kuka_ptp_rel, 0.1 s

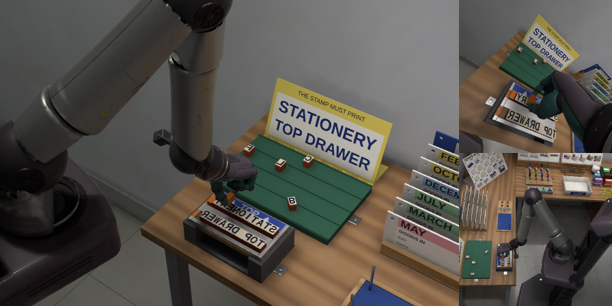R joints 26 49 17 132 -10 -33 -21, 428 -6 94, 0 0 -100, 98 21 0, 7, tips 15 31 124, 17 63 125, 6 44 64, -10 41 57, -22 40 52. Torso joints 817. Base. Camera -167 -778 1087, 46 59 -67, 77 -63 -3

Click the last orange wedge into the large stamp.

PTP_REL {A1 -1.24, A2 0.49, A3 -0.03, A4 1.82, A5 1.13, A6 -2.47, A7 -0.42}
GRIP(0.0)
